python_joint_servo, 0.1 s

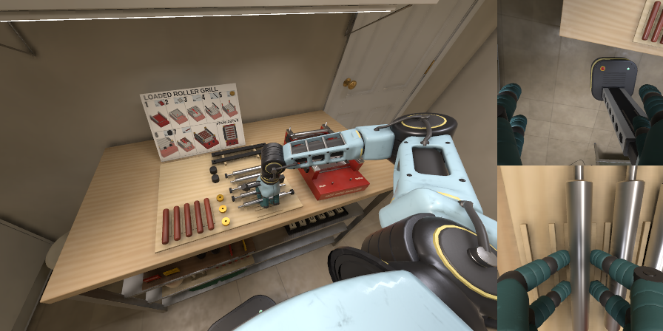R joints 97 67 -117 124 -104 70 -111, 395 -257 27, 7 -2 -100, 98 -18 7, 16, tips 19 -16 130, 19 16 130, -19 16 131, -19 -16 131. L joints 6 126 23 105 134 -104 116, 349 340 387, 0 0 -100, 0 -100 0, 112, tips 19 66 131, 19 -66 131, -19 -66 131, -19 66 131. Torso joints 717. Base. Head -28 46. Camera 123 -38 558, 61 -33 -72, -48 -88 0
right.servo_j([1.692, 1.177, -2.041, 2.160, -1.809, 1.225, -1.941])
right.gripper.move(0.016)
right.move_thumb(0.019, -0.016, 0.130)
right.move_index(0.019, 0.016, 0.130)
right.move_middle(-0.019, 0.016, 0.131)
right.move_ring(-0.019, -0.016, 0.131)
left.servo_j([0.107, 2.204, 0.394, 1.838, 2.339, -1.809, 2.032])
left.gripper.move(0.112)
left.move_thumb(0.019, 0.066, 0.131)
left.move_index(0.019, -0.066, 0.131)
left.move_middle(-0.019, -0.066, 0.131)
left.move_ring(-0.019, 0.066, 0.131)
torso.move(0.717)
base.move(0.000, 0.000, 0.000)
head.move(-0.495, 0.799)

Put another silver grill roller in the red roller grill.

right.servo_j([1.713, 1.191, -2.027, 2.177, -1.788, 1.251, -1.947])
right.gripper.move(0.001)
right.move_thumb(0.019, -0.007, 0.127)
right.move_index(0.019, 0.001, 0.124)
right.move_middle(-0.019, 0.000, 0.125)
right.move_ring(-0.019, 0.000, 0.124)
left.servo_j([0.108, 2.203, 0.393, 1.839, 2.339, -1.809, 2.032])
